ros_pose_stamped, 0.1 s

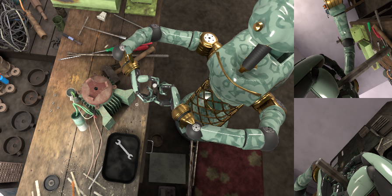R 406 -114 318, -54 84 7, 80 54 -26, 16, tips 14 20 91, 15 59 92, 6 37 62. L 407 -132 291, 50 -81 -29, 82 56 -13, 4, tips 16 -26 91, 17 -47 93, 5 -38 53. Camera 594 68 1023, -19 -25 -95, -79 61 0
right_pose: {position: {x: 0.4061, y: -0.1137, z: 0.3176}, orientation: {x: -0.401, y: -0.553, z: -0.263, w: 0.682}}
right_gripper: {position: 0.0157}
right_thumb: {thumb_x: 0.0142, thumb_y: 0.0195, thumb_z: 0.0908}
right_index: {index_x: 0.0145, index_y: 0.0588, index_z: 0.0921}
right_middle: {middle_x: 0.0056, middle_y: 0.0367, middle_z: 0.0619}
left_pose: {position: {x: 0.4073, y: -0.1324, z: 0.2908}, orientation: {x: 0.344, y: 0.727, z: -0.322, w: 0.499}}
left_gripper: {position: 0.0037}
left_thumb: {thumb_x: 0.0163, thumb_y: -0.0263, thumb_z: 0.0906}
left_index: {index_x: 0.0166, index_y: -0.0472, index_z: 0.0927}
left_middle: {middle_x: 0.0050, middle_y: -0.0381, middle_z: 0.0527}

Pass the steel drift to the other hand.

right_pose: {position: {x: 0.4058, y: -0.1135, z: 0.3178}, orientation: {x: -0.401, y: -0.553, z: -0.263, w: 0.682}}
right_gripper: {position: 0.0085}
right_thumb: {thumb_x: 0.0142, thumb_y: 0.0240, thumb_z: 0.0908}
right_index: {index_x: 0.0145, index_y: 0.0528, index_z: 0.0921}
right_middle: {middle_x: 0.0056, middle_y: 0.0367, middle_z: 0.0620}
left_pose: {position: {x: 0.4069, y: -0.1321, z: 0.2915}, orientation: {x: 0.344, y: 0.728, z: -0.322, w: 0.499}}
left_gripper: {position: 0.0000}
left_thumb: {thumb_x: 0.0163, thumb_y: -0.0352, thumb_z: 0.0872}
left_index: {index_x: 0.0172, index_y: -0.0391, index_z: 0.0880}
left_middle: {middle_x: 0.0050, middle_y: -0.0381, middle_z: 0.0526}
